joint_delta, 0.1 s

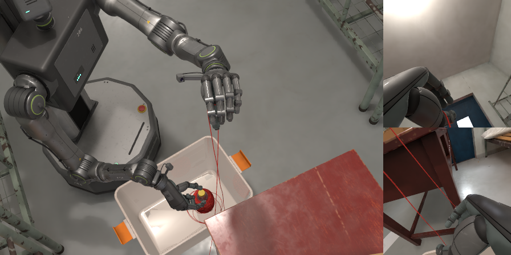R joints 11 7 111 -3 -69 85, 680 -266 573, 59 51 -63, 53 -83 -18, 23, tips 18 27 148, 18 84 149, 7 51 88, -12 48 78, -26 46 71. L joints 101 -4 35 109 -22 -67, 793 -299 1332, 42 -90 -10, -7 8 -99, 14, tips 18 -40 148, 25 -71 149, 5 -72 149, -15 -72 145, -33 -75 130. Torso joints 470. Camera 1009 -769 2321, -24 39 -89, 93 35 -9

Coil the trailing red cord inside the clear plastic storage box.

R547501572461400517499t499500500i500499500m500500500r500500500l500500500 L500500500499500501501t500500500i500500500m500500500r500500500l500500500
